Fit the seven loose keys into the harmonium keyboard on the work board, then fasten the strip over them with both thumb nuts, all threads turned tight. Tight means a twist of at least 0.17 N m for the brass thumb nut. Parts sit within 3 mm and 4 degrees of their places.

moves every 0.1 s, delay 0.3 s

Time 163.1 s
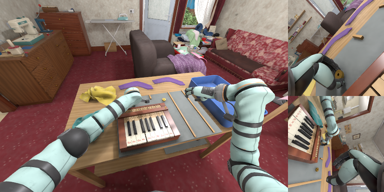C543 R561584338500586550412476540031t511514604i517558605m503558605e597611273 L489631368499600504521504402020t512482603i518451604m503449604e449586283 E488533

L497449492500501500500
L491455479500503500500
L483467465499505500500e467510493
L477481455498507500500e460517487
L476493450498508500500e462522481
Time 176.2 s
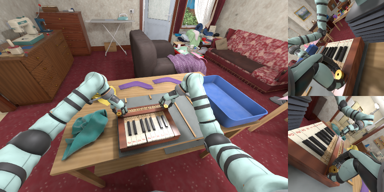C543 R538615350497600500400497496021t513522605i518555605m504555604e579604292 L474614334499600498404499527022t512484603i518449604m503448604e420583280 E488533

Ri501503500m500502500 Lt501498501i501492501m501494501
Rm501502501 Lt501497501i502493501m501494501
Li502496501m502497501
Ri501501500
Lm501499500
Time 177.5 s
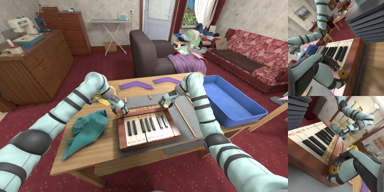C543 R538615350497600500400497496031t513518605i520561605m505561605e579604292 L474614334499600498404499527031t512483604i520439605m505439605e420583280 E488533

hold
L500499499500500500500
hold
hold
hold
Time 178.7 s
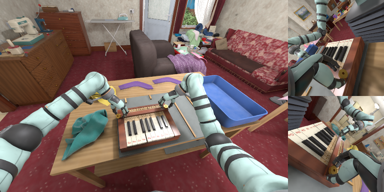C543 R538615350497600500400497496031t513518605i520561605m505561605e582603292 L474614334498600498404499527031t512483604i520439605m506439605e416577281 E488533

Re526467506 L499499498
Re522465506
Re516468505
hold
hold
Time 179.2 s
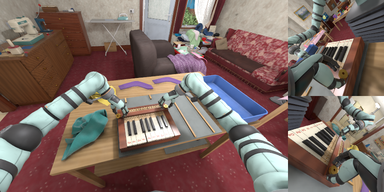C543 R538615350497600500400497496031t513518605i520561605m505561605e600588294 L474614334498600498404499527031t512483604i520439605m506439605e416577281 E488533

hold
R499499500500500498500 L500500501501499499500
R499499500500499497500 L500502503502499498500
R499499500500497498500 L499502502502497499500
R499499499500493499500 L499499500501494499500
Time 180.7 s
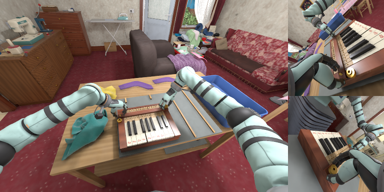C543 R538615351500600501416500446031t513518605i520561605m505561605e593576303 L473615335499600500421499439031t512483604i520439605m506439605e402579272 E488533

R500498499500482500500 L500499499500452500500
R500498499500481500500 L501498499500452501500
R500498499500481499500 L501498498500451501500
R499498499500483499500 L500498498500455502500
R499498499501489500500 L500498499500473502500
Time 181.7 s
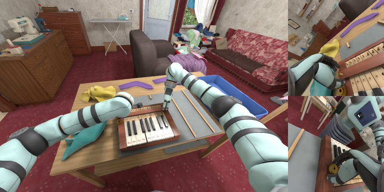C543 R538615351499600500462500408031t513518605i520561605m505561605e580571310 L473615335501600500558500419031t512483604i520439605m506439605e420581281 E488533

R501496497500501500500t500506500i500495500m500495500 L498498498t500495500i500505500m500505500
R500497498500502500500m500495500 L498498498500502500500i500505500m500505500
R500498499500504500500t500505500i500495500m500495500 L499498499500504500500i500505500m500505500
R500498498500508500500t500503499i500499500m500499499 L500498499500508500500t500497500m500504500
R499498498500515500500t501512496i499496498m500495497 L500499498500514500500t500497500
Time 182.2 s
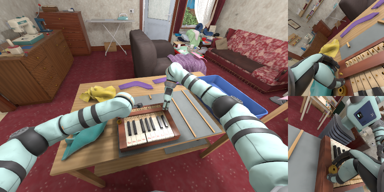C543 R538615350500600500461500408026t513520605i520559605m505558605e580570310 L473615334500600501558500418027t513481604i520441605m506441605e420581281 E488533

R499499498500531500500t502516495i499494498m500493497 L499499498499529500500t500501500
R499500498500546500500t503519494i499493498m500492497 L499498499500543500500t501494499i500504499m500504499
R499499498501553500500t503522492i499491498m500491497 L499498499500550499500t500499500i500501500m500500499
R499499498501555501500t504525490i499490497m500490496 L499498499500552499500t500496499i500502499m500502499
R499500499501555501500t504527488i499489496m499489495 L499498500501552499500t500500501i500498501m500498501
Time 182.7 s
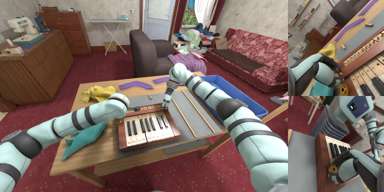C543 R538615350500600500436500423018t512524604i519555604m505554604e586573307 L473615334500600499534500406018t513477604i520446605m506447605e415582278 E488533

R499500499500555501500 L499498500500551499500
R499500498500555501500t505525490m499490496 L499499500500551499500
R498500498501555501500t504523491i498490497m500491497e518498484 L499499500500551498500
R498500499501555501500t504521492i498491497m500492497 L499498501499551498500
R498500499501554501500t504520492m500493497 L500498500499551499500
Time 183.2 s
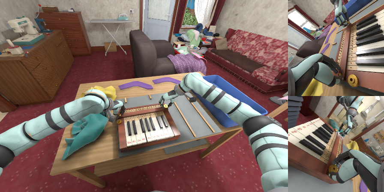C543 R538615351501600500401501515016t512526604i520554604m505554604e607577294 L473615335498600500442499419015t513474604i520447606m506447605e402580272 E488533

R498500499501555501500t504518494i498492498m500493498 L501498500500551499500
R498499499500555500500t504517494i499493498m500494498 L501498500499551499500
R498499500500555500500 L501499499499551500500
R498500500501556500500 L501498499500551500500
R498499500501556499500t503518494 L500498499500551501500
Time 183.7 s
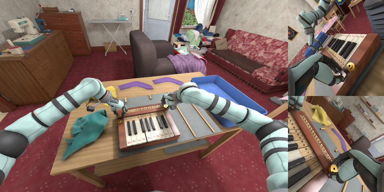C543 R538615351500600499463501593016t512525604i520554604m505554604e610577291 L473615335500600500400500502015t513474605i520446606m506447606e410577279 E488533

R498499500500551499500t503519493i498491497m500493497 L500498498500548501500
R498499501501531498500t503521492e476487518 L500498498500530501500
R499498500501511498500m500492497
R499498500t505523491i499491497 L499498498
Rt505524491i499490497m500491497
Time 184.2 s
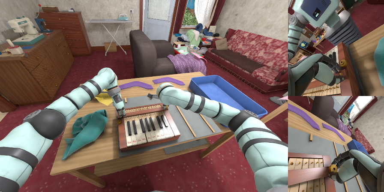C543 R538615351499600499560501580016t512525604i520554604m505554604e593578303 L474615335501600499444501583015t513474605i520446606m506447606e437568290 E488533

Rt504518494i499492498m500493498 Lt500502500i500499500m500498500
Rt501506498i499497499m500498499 Lt500507500i500493500m500493500
Rt500499500i500501500m500501500 Lt500508500m500493500
Rt500499500i500502500
Rt500499500i500502500m500502500
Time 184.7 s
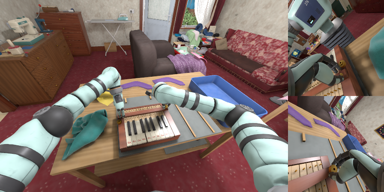C543 R538615351500600500568500573017t512525604i520554604m505554605e591576305 L474615335500600499451501587017t513475605i520446606m506446606e440567290 E488533

Rt501499500i500503500m500503500
Rt501497500i500503500m500504500
Ri500501500
hold
Rt500498500i500501500m500501500
Rt501498500i500502500m501502500
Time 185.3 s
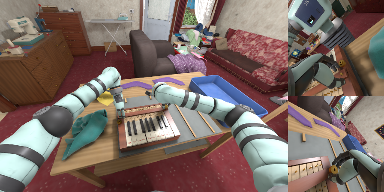C543 R538615351500600500568500574024t511521604i519558604m505557604e591576305 L474615335500600499451501587030t513482605i520439606m506439606e440566290 E488533

Ri500503501
Rm501501501
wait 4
R499498498 L500499497
hold
R499498498m500501500 L499498497
hold
hold
hold
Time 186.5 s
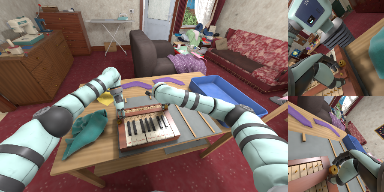C543 R538615351500600500568500574031t513518604i520561605m506561606e591576305 L474615335500600499451501587030t513482605i520439606m506439606e440567290 E488533

Le505504500
Le507508499
hold
Le508506499
hold
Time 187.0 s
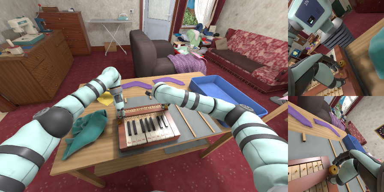C543 R538615351500600500568500574031t513517604i520561605m506562606e591575305 L474615335500600499451501587030t513482605i520439606m506439606e440567290 E488533

hold
hold
L501497496
R499497499500499500500e500497501 L502497494501499500500
R499497499500497500500e501498500 L501498495501497500500
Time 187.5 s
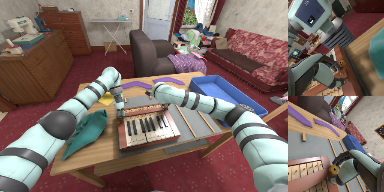C543 R538615351500600500568500574031t513517604i520561605m506562606e591575305 L474615335500600499451501587030t513482605i520439606m506439606e442570289 E488533

R499497498500493500500 L499498497500494500500e494499500
R499498498500485500500 L499498498500485500500
R500499499500475500500 L499498498500476499500
R500499498500462500500 L498499498500469499500
R500499497500451500500 L498499498500465500500
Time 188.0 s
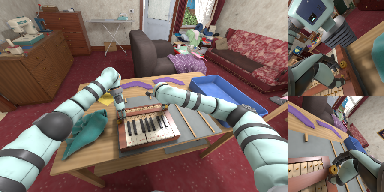C543 R537615351500600500561500579031t513517604i519561605m506562606e592575304 L475615334499600500445500583030t513482605i520439606m506439606e438572288 E488533

R500498498500445500500 L499498498500463500500
R500498498500444501500 L499498499500463499500
R500498498500444501500 L499499499500463499500
R500499499500444501500 L499499499500463499500
R501499500500445501500 L498499499500463499500
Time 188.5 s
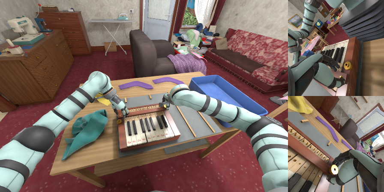C543 R538615350501600499482501598031t513517604i519561605m506562606e606578294 L475615334499600500406499535030t513482605i520439606m506439606e423581282 E488533

R501498500500445501500 L498499499500463499500
R500498499499445501500 L499499498500464500500e488512485
R499498499499445501500 L499499498501464500500
R499497499499444501500 L500498499501463500500
R499497498499448500500 L499498498500466499500
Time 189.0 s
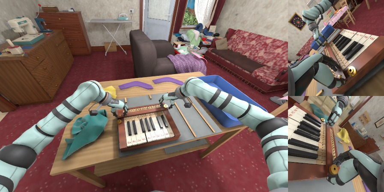C543 R538616351502600501405501533031t513517604i519561605m506562606e611574291 L474615334500600500406500465030t513482605i520439606m506439606e411589272 E488533

R498496498499468500500 L499498498500479499500
R498497498499488500500
L500499499500499500500
hold
L500498499
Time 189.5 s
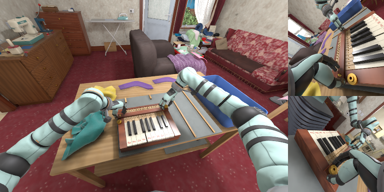C543 R538615350499600501411500454031t513517604i519561605m506562606e597574302 L474615333500600500438500422030t513482605i520439606m506439606e408592268 E488533

hold
R500498499t500504501i501495500m500494500 L500499499t500493500i500507500m500506500
R501498499500501499500 L500499499500501500500
R501498499500502499500t500504500i500495500m500494500 L500499499500502500500i500506499m500506499
R500498498500503500500t500505500i500496500m500496500 L500499499500502500500t500495499i500504499
R500498498500506500500t500505499m500497499 L500498499500505500500t501488497i499507498m500506498
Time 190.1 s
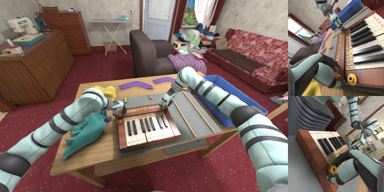C543 R538615350500600500412500453027t513519604i520559605m506559606e596574302 L474615334500600500438500422025t513480605i520442606m506442606e408592268 E488533

R500498499500510500500t501513496i499494498m499493497 L500498499500510500500t500499500i500500501m500501500
R499498499500521500500t502522492i498490497m499489495 L500498499500521500500i500498500e503499503
R499498499501537500500i498490496m499488494 L499499499500536500500
R499498499501548500500t501515495i499493498m500490496e527504477 L500499499500545500500
R499498499501551501500t501516495i499493498 L500498499500547500500
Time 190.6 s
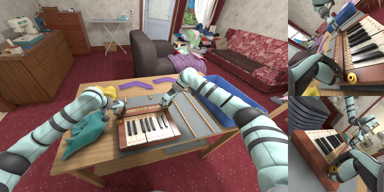C543 R538615350500600500406500467017t513524604i520553605m505555605e598574301 L475615334500600500428500431010t513471604i520449605m506448605e408592269 E488533

R500498499501552501500t501518494i499492497m500489496 L500498499500548499500e525486522
R499498499500552501500t501519493m499489496 L500498500500548499500
R499498499500551501500t501517494m499490496 L500498499500548500500
R499498499501551500500t501515495i499494498 L500498498500548501500
R499498500501551500500e484511511 L500498498501548501500
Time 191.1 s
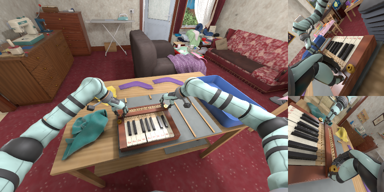C543 R538615350501600500416501555016t513525604i520553605m506555605e612573291 L475615334501600499400501510015t513474605i520446605m506447605e415586276 E488533

R499498500501552500500t500514496m500491497 L500498498501548500500
R499498500501541500500 L500498498500537501500
R499497499501519499500 L499498499500518502500
R500497499500505499500i499495499 L499499498
Rt501512496i499496499m499493497 L499498497501500501500
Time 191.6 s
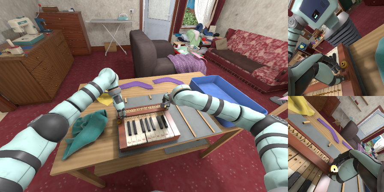C543 R538615351500600500496500600016t513525604i520552605m506555605e608575294 L475615334502600499446501584016t513475605i520446605m506447605e435573288 E488533

Rt501510497i499498499m499494497
hold
Rt501509498m500494498
Rt500504499i500498500m500497499 L500499498t500506500i500495500m500494500
R500498498500499500500t499500500i500499500m500500501 L500500498500499500500t500508500i500493500m500492500
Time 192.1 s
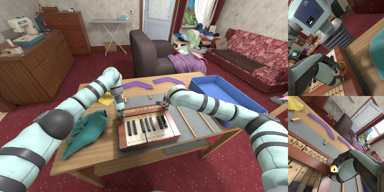C543 R538615351500600500506500600017t513524604i520553605m505555605e605576296 L475615334500600500453500588015t513475605i520446605m506447605e440570289 E488533

R501498498500498500500t500499500i500501500m500501500 L499499498500498500500
R501498498500496500500t500499500i500501500m500502500 L499498498500496500500
R500498498500490500500t500498500i500502500m500502499 L499498498500490500500
R500498499500481500500t499497500i500502500m500503500 L499498498500481500500
R500498499500470500500t500495500i500506500m500504500 L499499498500469500500
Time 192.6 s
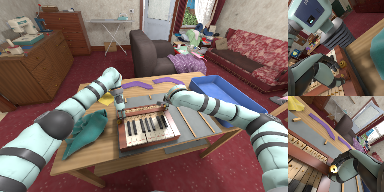C543 R538615350500600500504500600020t513523604i520554605m506556606e605576296 L475615334500600500451500587029t513482605i520440605m506440605e440570289 E488533

R499498498500461500500 L498499499500457500500
R499498498500457500500 L498499499501450499500
R500498499500456500500t500499500 L498498498501447499500
R500498499500455501500 L498498498500447499500e468526474
R500498499500455501500 L499499499500448499500
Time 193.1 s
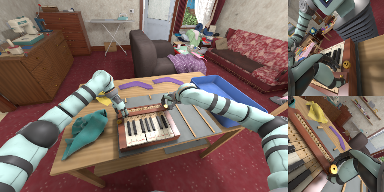C543 R538615350501600499453501588030t513518604i520560605m506561606e611573291 L475615334499600499412499548031t513483605i520439605m506439605e427577285 E488533

R501498499500455501500 L499499499500448499500
R500498499500455500500 L499498498501448499500e485511483
R499499499500455500500 L500498498501448500500
R499498499499455500500 L500498498501448500500e503509496
R499498499499455500500 L500499498500448500500
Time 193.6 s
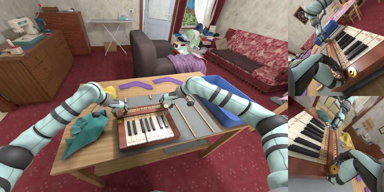C543 R539615350500600501403500523031t513517604i520561605m506561606e611572292 L474615334499600499413499451031t513483605i520439605m506439605e409589272 E488533

R499498499500455499500 L500499499500448500500
R500498499500455499500 L500499499501448500500
R500498499500455499500 L500498498501447501500
R499498499500465498500 L500498498500459502500
R499498499500483498500 L501498498500481502500
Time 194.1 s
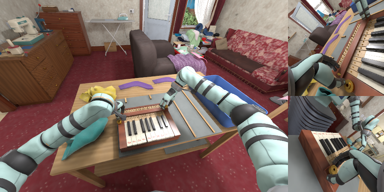C543 R539615350499600500419499441031t513517604i520561605m506561606e596573303 L474615334501600499493499400031t513483605i520439605m506439605e412593270 E488533

hold
hold
hold
Rt500505500i500496500m500494499 L497498500t500493500i500504500m500505500
R499498499500501500500 L495498502500501500500
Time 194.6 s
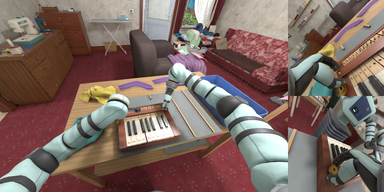C543 R539615351500600500449500414031t513517604i520561605m506561606e584570309 L475615334500600500540500408031t513483605i520439605m506439605e425597273 E488533

R499498499500502500500t500505500i500496500m500494500 L496499501500502500500i500504500m500505500
R500498499501504500500t500504500i500496500 L498499500500504500500t500496500i500504500m500504500
R500498498501508500500t499500500i500501500m499500500 L499498499500508500500t500498499i500501500m500501500
R500499498500515500500t501510497i499496499m499495497 L499498498500514500500t501488496i499505499m500506498
R500499498500532500500t502517495i499493498m499492496 L499499499500530500500t500499500i500500501m500501500
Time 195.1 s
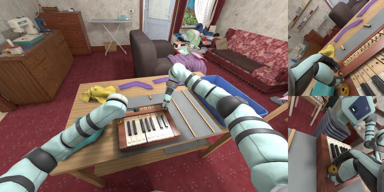C543 R538615351500600500447500415022t513522604i520557605m506556605e584570309 L473615334500600500537500407020t513476605i520443605m506444605e424597273 E488533

R499499498500548500500m500492497 L500499499500546499500t500491498i500504499m500505499
R499498498500556500500t502517494i499493498m500491497 L499497499500553499500t499505502i501500501m500498501
R500498498500558501500t502520493i499492498m500490496 L498497499500554499500
R500499498501558501500t502523491i499491497m500488495 L498498500500553499500e488493497
R499499499501558501500t502525489i499490496m499487494e528495478 L499498500500553499500
